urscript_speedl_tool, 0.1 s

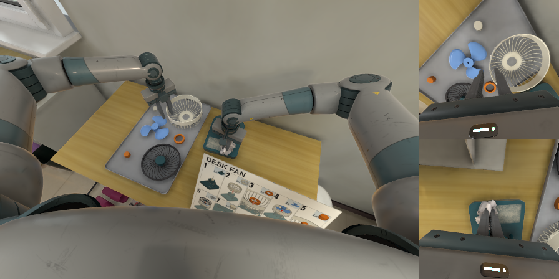R 77 688 347, 0 100 0, -87 0 49, 5. L -205 625 498, 0 100 0, 80 0 60, 32. Base. Head 6 60. Camera 1510, 0 87 49, 100 0 0

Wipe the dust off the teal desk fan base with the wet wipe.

speedl(in_tool([0.018, 0.037, 0.000, 0.00, 0.00, 0.00]), a=5) # right
rq_move(244) # right
speedl(in_tool([0.000, 0.000, 0.000, 0.00, 0.00, 0.00]), a=5) # left
rq_move(192) # left
set_base([0.000, 0.000, 0.00])
set_head([0.00, 0.00])
